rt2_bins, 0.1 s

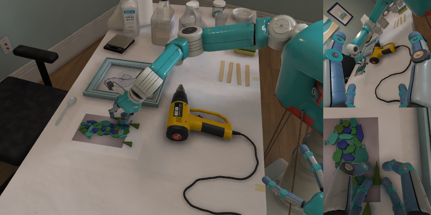R 637 -452 23, 40 -41 -82, -91 -6 -41, 30, tips 0 -22 123, 21 0 123, 0 21 123, -21 0 123. L 458 112 211, -30 -94 -15, -95 30 -3, 126, tips 0 73 123, 73 0 123, 0 -73 123, -73 0 123. Camera 902 256 778, -39 -60 -70, -83 55 -1

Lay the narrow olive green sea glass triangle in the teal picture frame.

0 128 128 126 128 128 128 195 128 128 128 128 128 128 128 128 128 128 128 128 128 128 128 128 128 128 0 128 128 128 128 128 128 128 128 128 128 128 128
